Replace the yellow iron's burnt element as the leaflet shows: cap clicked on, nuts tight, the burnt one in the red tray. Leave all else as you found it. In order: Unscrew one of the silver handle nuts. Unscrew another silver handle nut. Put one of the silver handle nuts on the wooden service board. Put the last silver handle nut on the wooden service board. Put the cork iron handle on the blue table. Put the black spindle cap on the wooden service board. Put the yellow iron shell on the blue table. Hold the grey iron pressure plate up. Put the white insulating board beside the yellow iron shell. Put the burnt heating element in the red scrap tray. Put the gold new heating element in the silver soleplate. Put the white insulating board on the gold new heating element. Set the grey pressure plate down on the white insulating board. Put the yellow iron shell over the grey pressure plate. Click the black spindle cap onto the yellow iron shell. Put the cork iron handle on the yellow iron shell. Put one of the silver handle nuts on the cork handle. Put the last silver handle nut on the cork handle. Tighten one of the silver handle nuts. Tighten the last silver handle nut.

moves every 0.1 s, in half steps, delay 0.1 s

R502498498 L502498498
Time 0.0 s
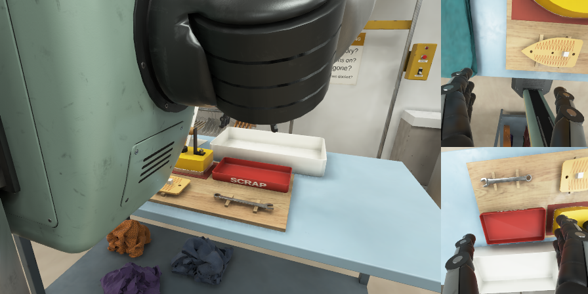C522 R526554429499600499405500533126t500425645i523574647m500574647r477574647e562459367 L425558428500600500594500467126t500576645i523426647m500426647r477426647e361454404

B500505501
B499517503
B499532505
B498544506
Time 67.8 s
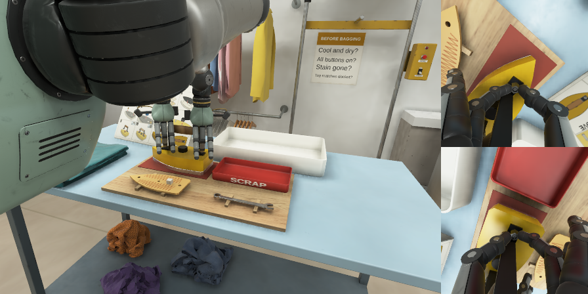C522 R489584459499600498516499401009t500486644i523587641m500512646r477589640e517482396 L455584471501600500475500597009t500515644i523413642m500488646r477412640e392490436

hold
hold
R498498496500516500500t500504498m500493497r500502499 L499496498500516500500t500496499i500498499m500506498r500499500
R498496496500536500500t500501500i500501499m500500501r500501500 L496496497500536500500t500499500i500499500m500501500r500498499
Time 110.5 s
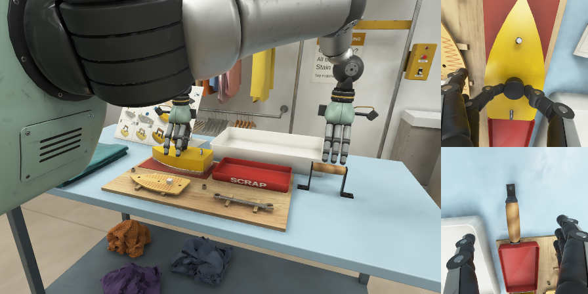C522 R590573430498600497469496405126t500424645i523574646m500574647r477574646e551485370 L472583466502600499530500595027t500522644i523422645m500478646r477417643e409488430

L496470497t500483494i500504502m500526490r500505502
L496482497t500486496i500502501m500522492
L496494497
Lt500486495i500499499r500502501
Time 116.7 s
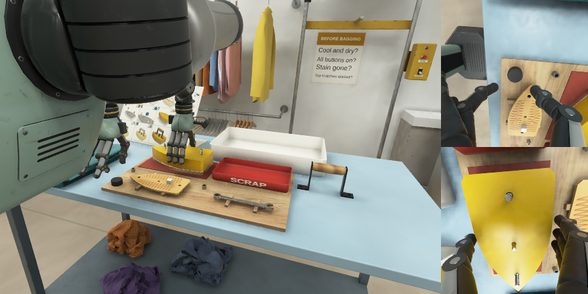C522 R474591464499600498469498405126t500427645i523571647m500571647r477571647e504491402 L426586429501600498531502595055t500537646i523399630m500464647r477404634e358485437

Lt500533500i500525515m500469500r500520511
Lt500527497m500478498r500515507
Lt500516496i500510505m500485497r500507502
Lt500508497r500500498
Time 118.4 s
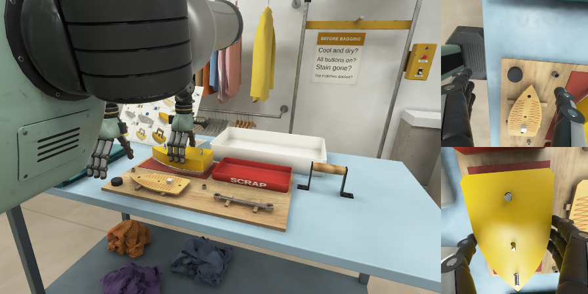C522 R474591464499600498469498405113t500431645i523564647m500562647r477558647e504491402 L426586429501600498531502595126t500576645i523426647m500426647r477426646e358485437

Rt500508501i500498500m500497500r500498500
Rt500523503i500490502m500489502r500491501
Rt500536502i500483502m500482502r500484501
Rt500539500i500481502m500480502r500479501
Ri500480501m500479501r500477500
Rm500478501
hold
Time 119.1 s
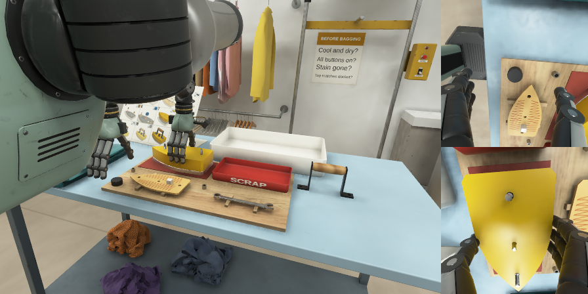C522 R474591464499600498469498405107t500436646i523561647m500560647r477557647e504491402 L426587429501600498531502595126t500576645i523426647m500426647r477426646e358485437

R501490497i500480502
R501482497
R501470497502500499500
R500460496
R500444496
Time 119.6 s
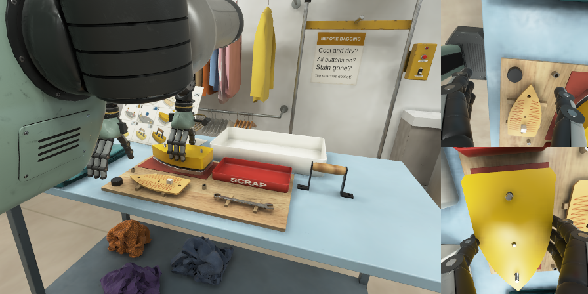C522 R474589464500600499470499405107t500436645i523561647m500560647r477557647e505489402 L426587429501600498531502595126t500576645i523426647m500426647r477426646e358485437

R501436497
R501440497
R498452496
R500472496
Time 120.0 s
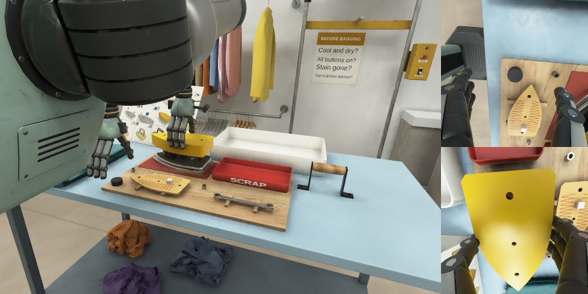C522 R474577464500600499470499405107t500436645i523561647m500560647r477557647e505482400 L426586429501600498531502595126t500576645i523426647m500426647r477426646e358485437

R501490497
hold
hold
R520498486e515496495 Lt500498501i500502500m500502500r500503501
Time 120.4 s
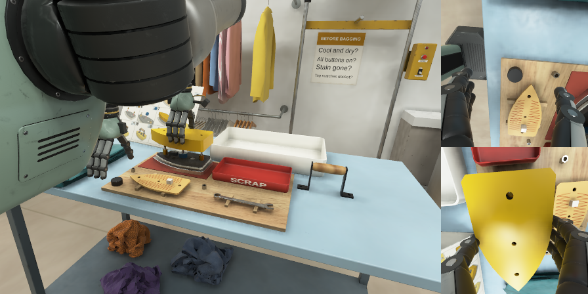C522 R474574464500600499470499405107t500436645i523561647m500560647r477557647e505481400 L426587429501600498531502595126t500576645i523426647m500426647r477426646e358485437

R542498472e539490485 Lt500494501i500505500m500505500r500506501
R564498459e563490475 Lt500491500i500508500m500508500r500509500
R578498450e575490467 L505496497t500489500i500510500m500510500r500511500
R586500445 L517486507t500490499i500509499m500509499r500509499
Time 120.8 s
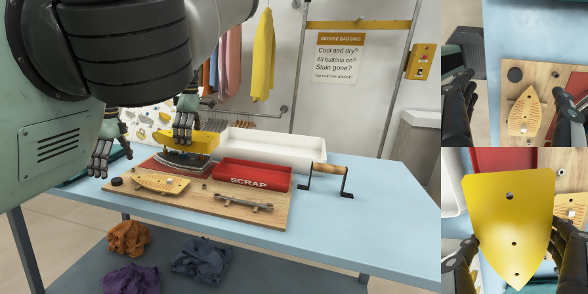C522 R479574461500600499470499405107t500436645i523561647m500560647r477557647e514478396 L426587429501600497531502595125t500573646i523430647m500430647r477430647e358485437

R591500440498502501500 L531474520t500495502i500502501m500503501r500502501
R594500439 L550466537t500504500i500499500m500499500r500499500
R593500440 L567464549t500502500i500501500m500501500r500501500
R595500440 L580470556498500501500t500499498
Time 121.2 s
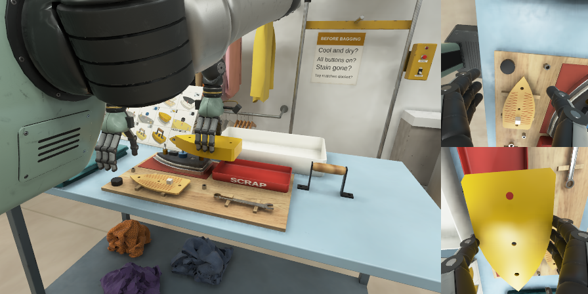C522 R501575448500600499469499405107t500436645i523561647m500560647r477557647e532477386 L432582434501600497531502595109t500564646i523437647m500438647r477438647e363483437

R595498440 L587480561t500496499i500503499e589492495
R594500441e556498438 L591490564t500491500i500503500m500503500r500503500e598498491
R593500440e551498436 L589496565500500500500t500478502i500510501m500510501r500511501e603506486
R591498440e546500436 L584500560t500499500i500500499m500500499r500500499
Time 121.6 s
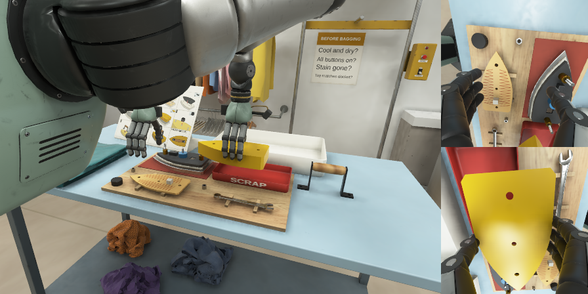C522 R522575436500600499469499405107t500436645i523561647m500560647r477557647e547477372 L450578447501600496531504595104t500562645i523441647m500440647r477441647e381481436

R589498441e543506438 L578500557i500498499m500498499r500498499
R589498441500500500500e538508438 L566498550i500495499m500495499r500494499
R591498440e532506439 L552498541500498500500r500497500
R591498441 L538498530
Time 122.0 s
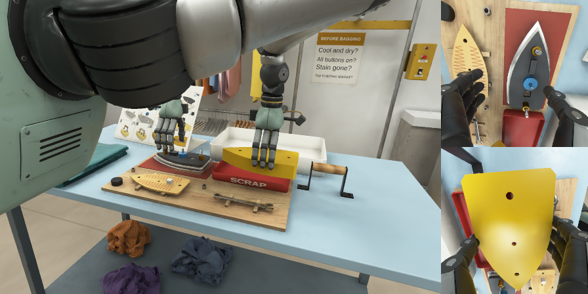C522 R543576424499600499469499405107t500436645i523561647m500560647r477557647e558477357 L468578460500600495531505595100t500559646i523442646m500442646r477442646e402483432

R590498443 L526496520
R589498441 L510496511
R589498441
R589498441
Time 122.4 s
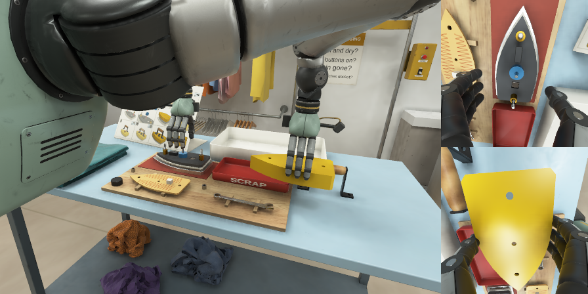C522 R563577412499600499469499405107t500436645i523561647m500560647r477557647e564480342 L474578465500600494530506595102t500561645i523441646m500441646r477440647e413486427

R590498443
R590502443
R586510443
R566536458e508534489
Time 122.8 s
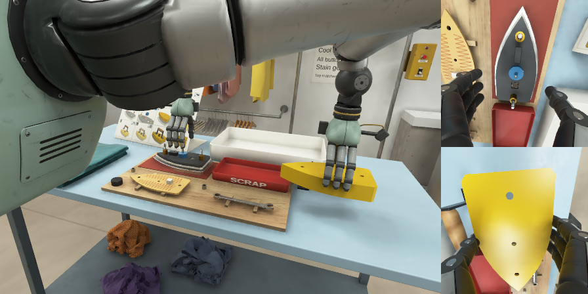C522 R584578400499600499469499405107t500436645i523561647m500560647r477557647e568484332 L474578465500600494530505595102t500561645i523441646m500441646r477440647e413486427

R538560474e507544505
R516568487e505544511
R503558496e503536514
R496544497500500500500e500524518 L496500497
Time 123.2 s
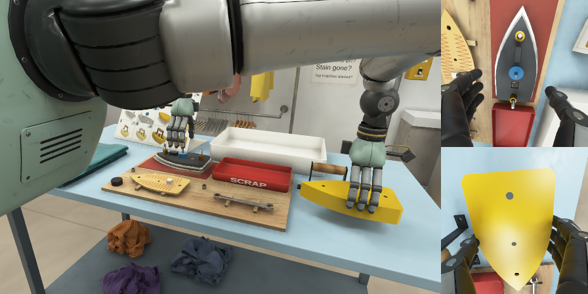C522 R594587394499600499469498405107t500436645i523561647m500560647r477557647e569492330 L474577465500600494530505595102t500561645i523441646m500441646r477440647e413486428

R496532497e499514516
R496522500
R496518497
R497508499
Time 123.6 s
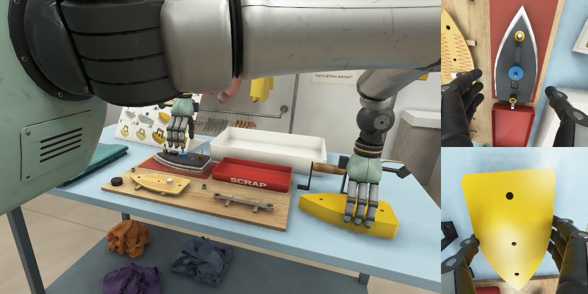C522 R594597394499600498469498405107t500436645i523561647m500560647r477557647e570496332 L474578465500600494530505595102t500561645i523441646m500441646r477440647e413486428

hold
hold
hold
hold
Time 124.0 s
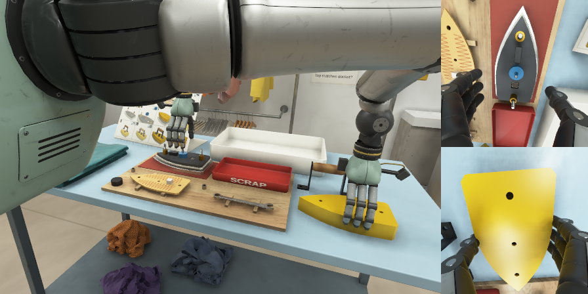C522 R594599394499600499469498405107t500436645i523561647m500560647r477557647e569496332 L474578465501600494530505595102t500561645i523441646m500441646r477440647e413486427

hold
L493500499
hold
L495498498
hold
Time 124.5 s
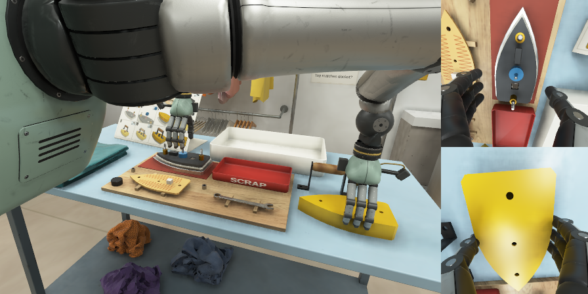C522 R594599394499600499469498405107t500436645i523561647m500560647r477557647e569496332 L474578465500600494530505595102t500561645i523441646m500441646r477440647e413486428

hold
R498500496t500530501i500484502m500483501r500481501 L496516497
R499502494t500511502i500494501m500494501r500493501 L496536497
Rt500500501i500501500m500501500r500501500 L496550497
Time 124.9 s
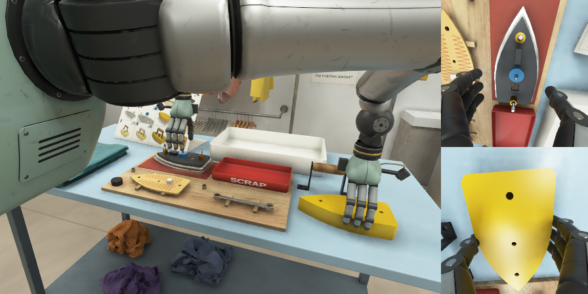C522 R594599394499600499469498405107t500436645i523561647m500560647r477557647e569496332 L473580465500600494530505595102t500561645i523441646m500441646r477440647e413487428

Rt500500501 L499552498
Rt500500501i500501500m500501500r500501500 L498544496
R498498496i500501500m500501500r500501500 L498534496
R498484496t500499500i500503500m500503500r500503500 L497524499
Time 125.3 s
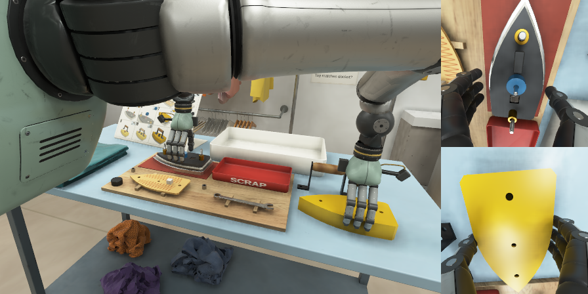C522 R595599393499600499469498405112t500433645i523563647m500562647r477559646e570496332 L474591465500600494530506595102t500561645i523441646m500441646r477440647e414494428

R496470497t500496500i500506500m500506500r500508500 L496520497
R496456497t500493499i500509500m500508500r500510500
R496446497i500506500r500509500 L496502497
R496440497t500497500i500502500
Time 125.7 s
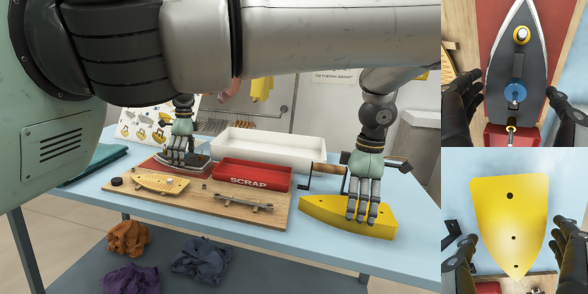C522 R595593393499600499469499405124t500428645i523571647m500569647r477568647e570495330 L474594465500600494530505595103t500561645i523441646m500441646r477440647e414497428

R497440499
R497452499t500501500 L496498497
R497464499t500501500
R496482497
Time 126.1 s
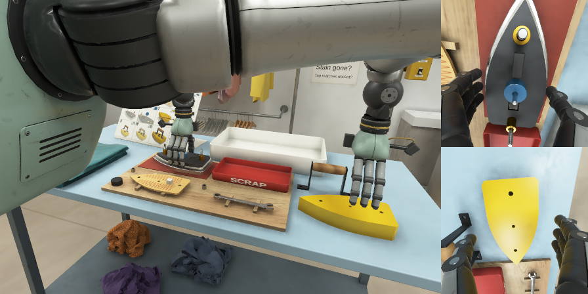C522 R595582393499600499469499405126t500427645i523571647m500571647r477571646e570492328 L474595465500600495530505595103t500561645i523441646m500441646r477440647e414497428

Lt500500499
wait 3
R497496499
R494496501 Lt500500501
hold
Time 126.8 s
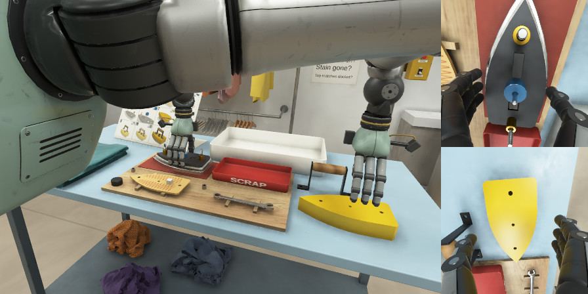C522 R595580393499600499469498405126t500427645i523571647m500571647r477571647e570491328 L474595465500600494530505595103t500561644i523441646m500441646r477440647e414497428

hold
hold
Lt500496500i500504500m500504500r500504500
L495496498t500495500i500506500m500506500r500505500
Lr500505500
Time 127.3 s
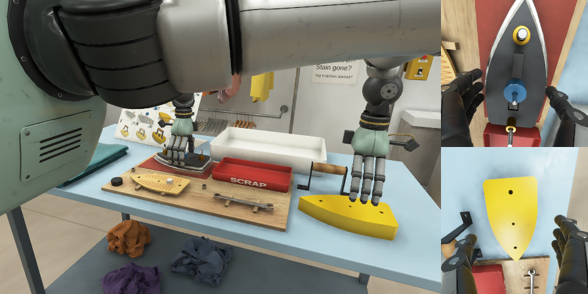C522 R594580393499600499469498405126t500427645i523571647m500571647r477571647e570491328 L474595465500600494530505595100t500561645i523442646m500442646r477442647e414497428

Lt500501500i500506500m500506500r500505500
Li500506500m500506500r500501500
Li500506500m500501500
Li500506500
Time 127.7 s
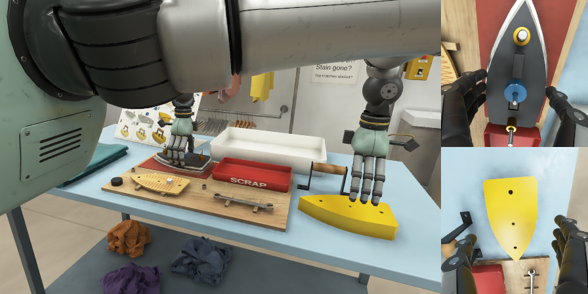C522 R594580393499600499469498405126t500427645i523571647m500571647r477571647e570491328 L473594465500600494530505595096t500561645i523449646m500447646r477445646e414497428

Li500506500
Lt500494500i500502500m500503500r500502500
Lt500482501i500507501m500509501r500508501
Lt500470500i500514500m500515501r500515501
Lt500461497i500521499m500521500r500520500
hold
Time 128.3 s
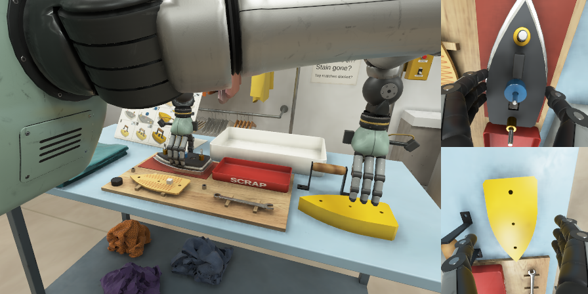C522 R594580393499600499469498405126t500427645i523571647m500571647r477571647e570491328 L473594465500600495530505595090t500557645i523453647m500449647r477447647e414497428

Lt500462495i500522497m500522498r500521499
hold
hold
L496500497i500521498m500521499
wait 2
L496496497
L496492497
L496490497
L496486497
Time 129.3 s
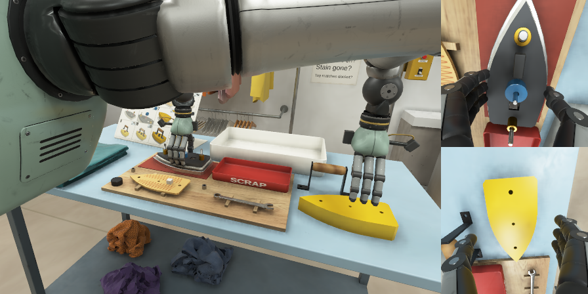C522 R594580393499600499469498405126t500427645i523571647m500571647r477571647e570491328 L473594465500600495530505595089t500556645i523454647m500450647r477448647e414496428

L496478497
L496470497
L496466497
L496460497
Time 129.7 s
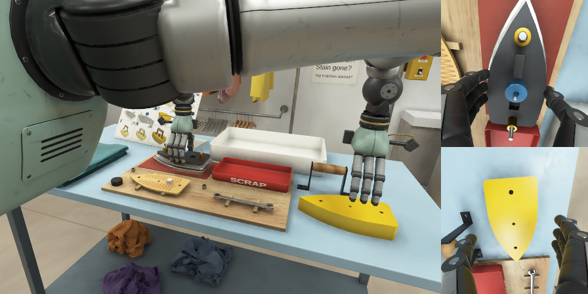C522 R594580393499600499469498405126t500427645i523571647m500571647r477571647e570491328 L473592465500600494530505595089t500556645i523454647m500450647r477448647e413495429

L496460497
L496462497
L496466497
L496466497
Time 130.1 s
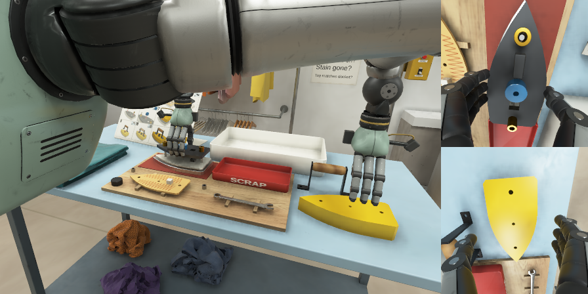C522 R594580393499600499469498405126t500427645i523571647m500571647r477571647e570491328 L473585465500600494530505595089t500556645i523454647m500450647r477448647e412491429

L496466497
L496468497
L496478497
hold
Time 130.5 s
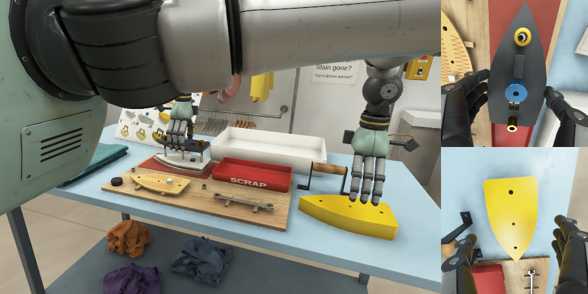C522 R594580393499600499469498405126t500427645i523571647m500571647r477571647e570491328 L473580465500600494530505595089t500556645i523454647m500450647r477448647e412487428

L496492496
hold
hold
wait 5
R478496509t500504500i500497500m500496500r500496500 L482490500
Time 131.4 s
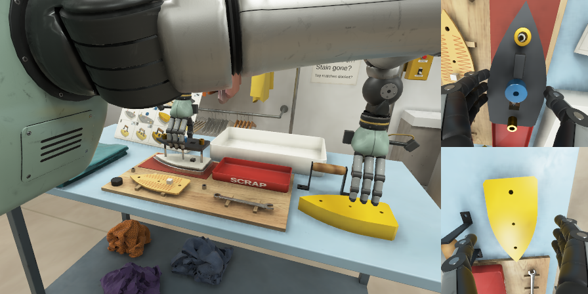C522 R594580393499600499469498405126t500427645i523571647m500571647r477571647e570491328 L473579465500600494530505595089t500556645i523454647m500450647r477448647e412487428

R455496523t500505500i500495500m500495500r500495500 L464490505
R433494536t500505500m500495500r500495500 L442490514
R418494546i500499500m500499500r500499500 L428492516
R406496554t500508502i500497501m500496501r500496501 L416492520
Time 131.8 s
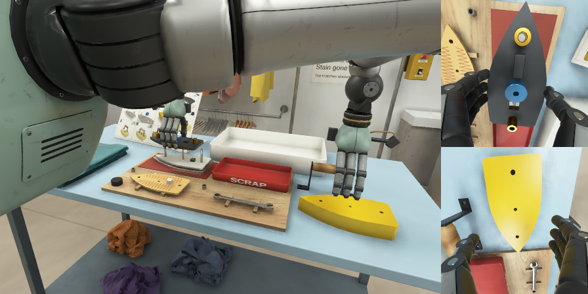C522 R584580399499600499469498405116t500432645i523566647m500566647r477566647e569491330 L465579467500600495530505595089t500556645i523454647m500450647r477448647e405486431

R403496556t500499500i500499500m500499500r500499500e487488558 L416492520
R403496556t500501501e482482563 L416490520
R403496556t500512502i500493501m500493501r500493501 L413490519
R401496557t500499499i500500499m500500499r500500499e473478574 L413490519
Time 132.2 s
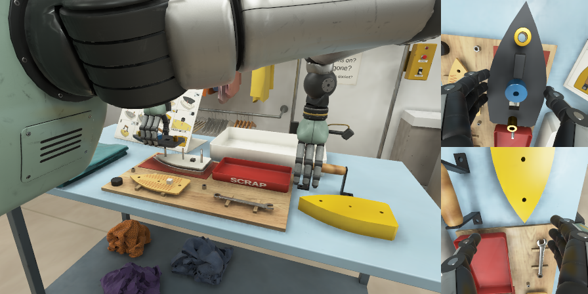C522 R563580412499600498469498405113t500434646i523565647m500564647r477564647e567488341 L447579472501600495530505595089t500556645i523454647m500450647r477448647e389484436

R401496557t500504500i500498500m500498500r500498500e466478580 L413490519502502499500
R402494559500500500500t500494498i500503499m500503499r500504499e464486579 L414490521
R403496556e458494582 L414492521500500500500
R403496556m500502500r500502500 L416492520e450492498
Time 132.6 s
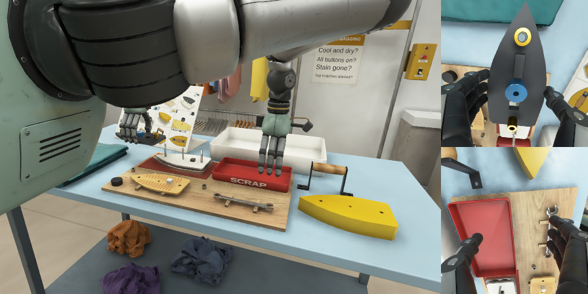C522 R542580424499600498469498405108t500436646i523563647m500563647r477563647e560484356 L429579476501600495531504595089t500556645i523454647m500450647r477448647e373482437

R404496558 L418492519e451492496
R404496558 L429490516e458498497
R403496556e436494577 L439490513e467498497
R403496556e426486576 L454490510e479498497
